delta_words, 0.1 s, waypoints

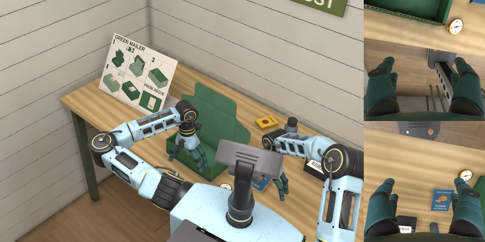R 298 1142 986, 0 100 0, -83 0 55, 112, tips 19 -66 131, 19 66 131, -19 66 131, -19 -66 131. L 19 1130 1099, 3 99 -11, 84 -9 -54, 112, tips 19 66 131, 19 -66 131, -19 -66 131, -19 66 131. Base. Camera 1290, 0 65 76, 100 0 0

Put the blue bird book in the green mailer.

R right 0 tipaway 0 L right 64 up 9 near 27 tipaway 6 cw 5 tipleft 1
